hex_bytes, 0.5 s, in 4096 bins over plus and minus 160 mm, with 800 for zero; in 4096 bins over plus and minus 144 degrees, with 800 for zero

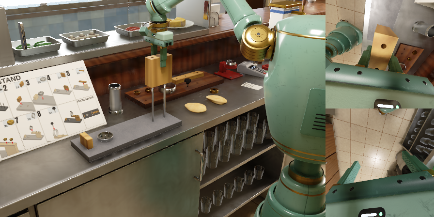R 954 374 1331, 0 100 0, -92 0 39, 110. L -12 389 1212, 1 100 0, -63 0 77, 40. Base. Camera 1557, 0 43 90, 100 -1 0

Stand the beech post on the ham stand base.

8008008008008008000007F68018A58008007F9C37800800800
